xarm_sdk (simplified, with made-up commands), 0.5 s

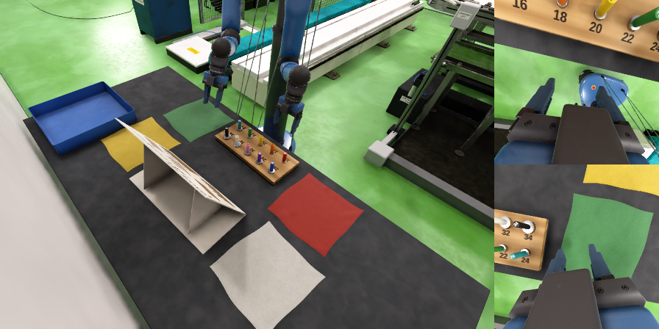R 488 170 109, 37 14 -92, 44 -90 4, 46. L 295 434 65, 15 -1 -99, 14 -99 3, 81. Base. Camera 977 996 786, -43 -50 -75, -78 62 3
right.set_servo_cartesian([487.7, 169.8, 109.2, 177.5, -23.4, 26.8])
right.set_gripper_position(418)
left.set_servo_cartesian([294.6, 433.9, 65.3, 178.4, -8.2, 8.3])
left.set_gripper_position(733)
base.move(0.0, 0.0, 0.0)

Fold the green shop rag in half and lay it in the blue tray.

right.set_servo_cartesian([506.5, 90.3, 95.3, 175.3, -17.0, 44.8])
right.set_gripper_position(444)
left.set_servo_cartesian([363.7, 416.8, 113.7, 173.3, -19.0, 23.9])
left.set_gripper_position(669)
base.move(0.1, 0.1, 0.0)
